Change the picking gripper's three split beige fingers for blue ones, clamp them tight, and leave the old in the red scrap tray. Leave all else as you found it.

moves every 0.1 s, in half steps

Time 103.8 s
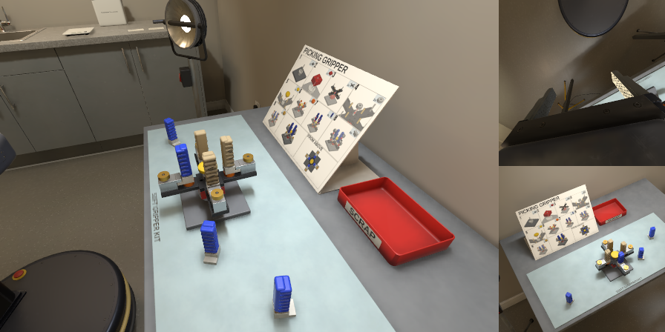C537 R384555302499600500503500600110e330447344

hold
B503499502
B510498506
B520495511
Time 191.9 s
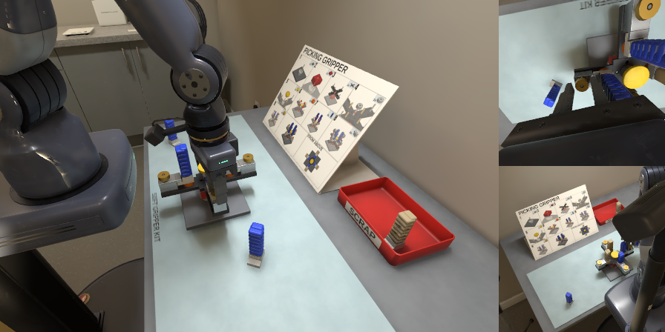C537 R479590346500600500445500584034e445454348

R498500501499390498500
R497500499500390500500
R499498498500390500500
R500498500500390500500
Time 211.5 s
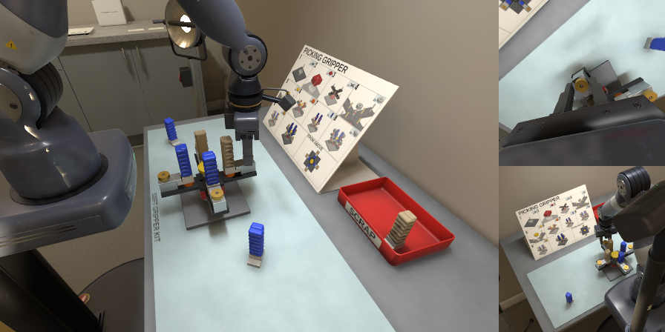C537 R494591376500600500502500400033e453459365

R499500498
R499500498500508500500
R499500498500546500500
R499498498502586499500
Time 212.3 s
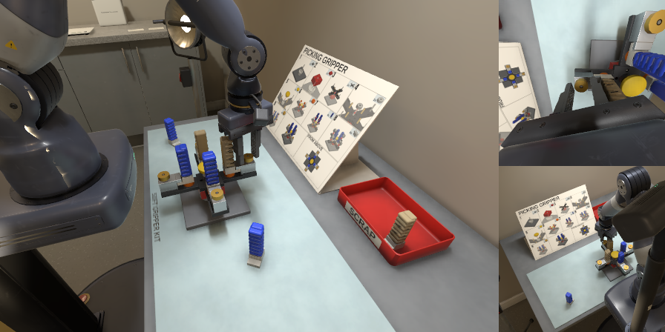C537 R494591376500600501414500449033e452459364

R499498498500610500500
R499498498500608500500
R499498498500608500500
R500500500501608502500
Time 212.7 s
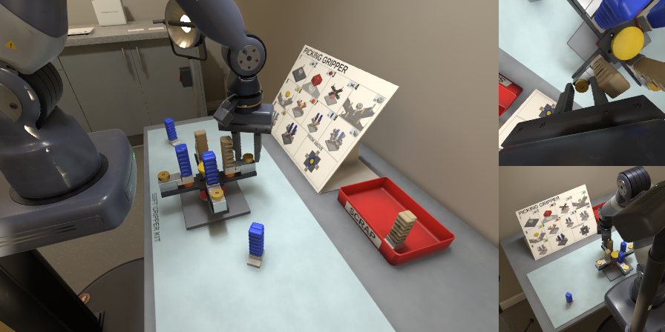C537 R494591376500600500404500529033e452459365

R500500500501608502500
R499500498500608500500
R497498499500608500500
R497498499500608500500
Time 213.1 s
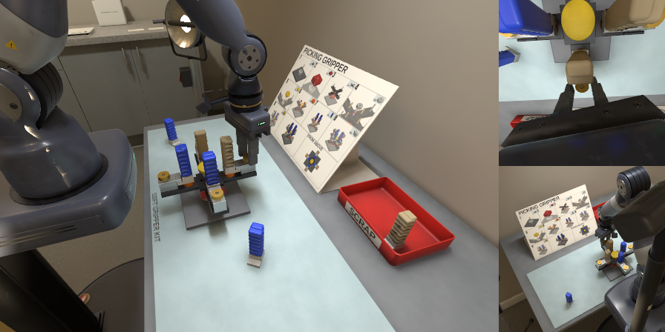C537 R494591376500600500456500590033e452459365

R499500498500608500500
R500500500503608501500
R500498500503610501500
R499498498500608500500
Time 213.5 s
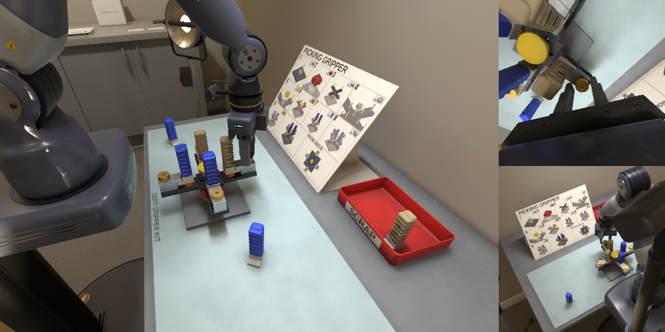C537 R494591376500600500536500593033e453459364

R499500498500608500500
R498500501500608500500
R497500499500610500500
R499498498500608500500
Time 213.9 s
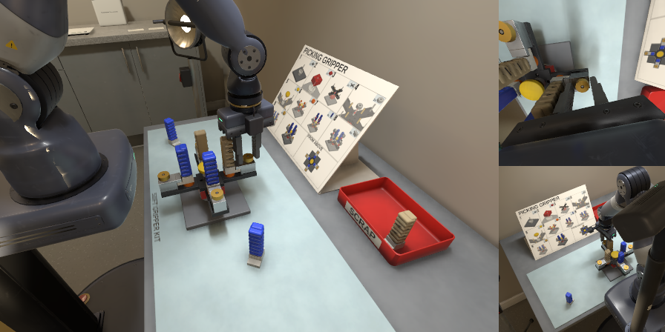C537 R494591376500600500592500538033e452459365

R499498498502610499500
R500498500502610499500
R500500500501610502500
R500500500501608502500
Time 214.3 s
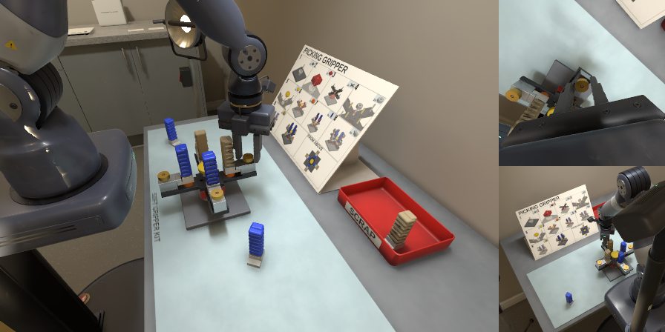C537 R494591376500600500591500458033e453459365

R499500498500608500500
R497498499500602500500
R497498499500564500500
R499500498500522500500
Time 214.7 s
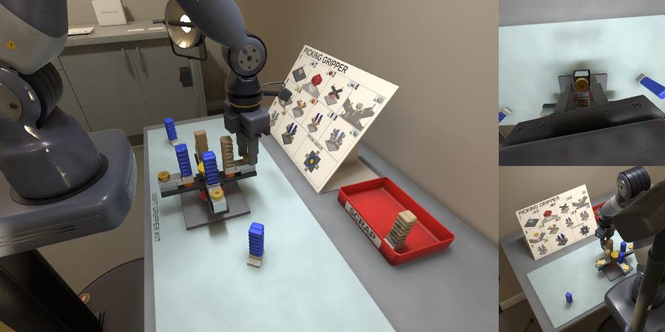C537 R494591376500600500552500415033e452459365

hold
R500498500500500500467
hold
hold
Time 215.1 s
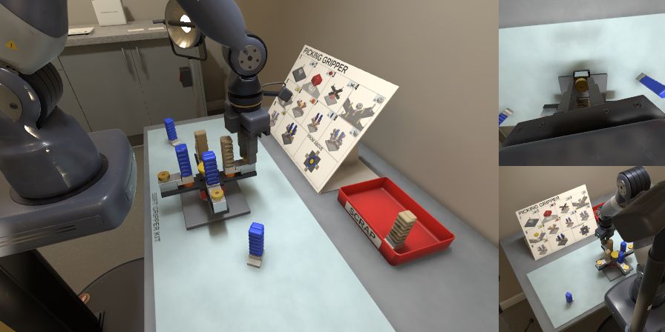C537 R494591376500600500552500414024e452459365

hold
R499500498500492500500
R499500498500454500500
R499500498500414500500
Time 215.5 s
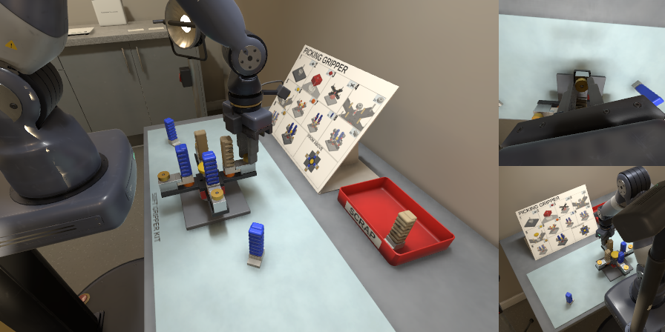C537 R494591376500600500570500429024e453459365

R497500499500394500500
R497500499499392498500
R497500499499390498500
R497500499500390500500
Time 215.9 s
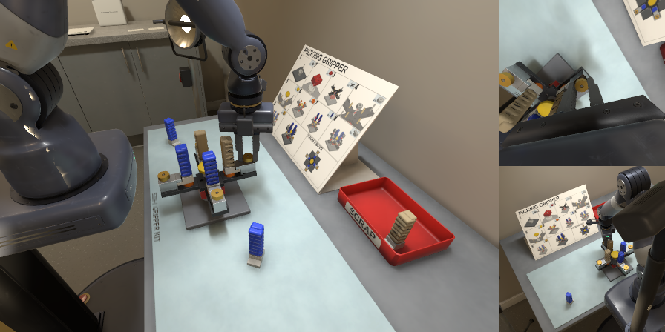C537 R494591376500600500600500502024e452459365

R497500499500390500500
R497500499500390500500
R497500499500390500500
R497500499499390498500
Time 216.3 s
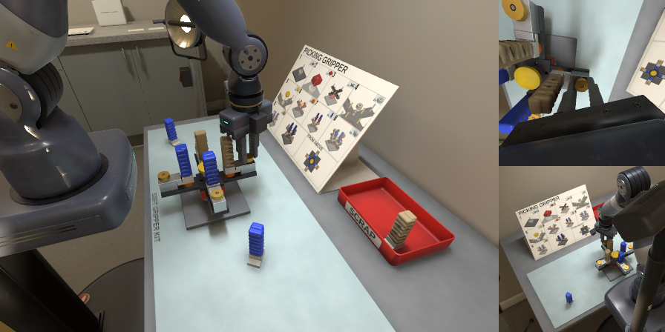C537 R494591376500600500566500575024e453459365

R497500499499392498500
R497500499500392500500
R497500499500390500500
R497500499500392500500
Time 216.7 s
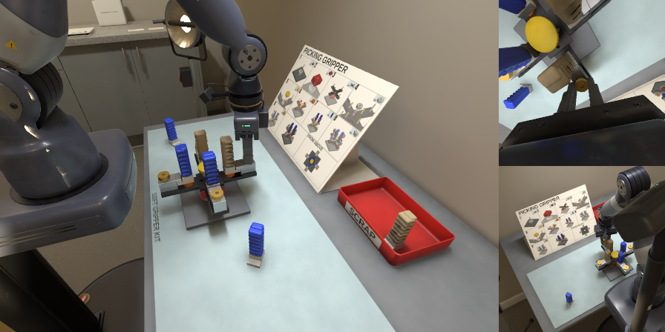C537 R494591376500600500490500600024e452459365

R497500499500392500500
R497500499500390500500
R497500499500392500500
R497500499500392500500
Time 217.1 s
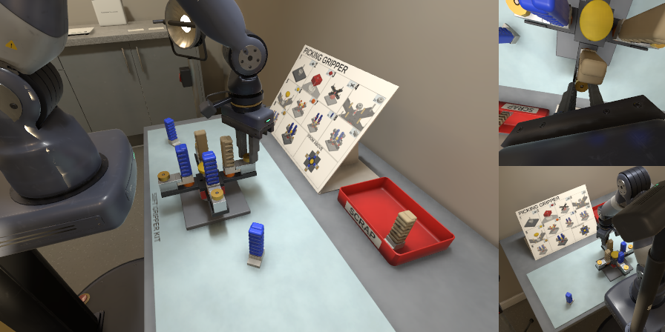C537 R494591376500600500421499561024e452459365

R497500499499390498500
R497500499499390498500
R497500499499390498500
R497500499499390498500
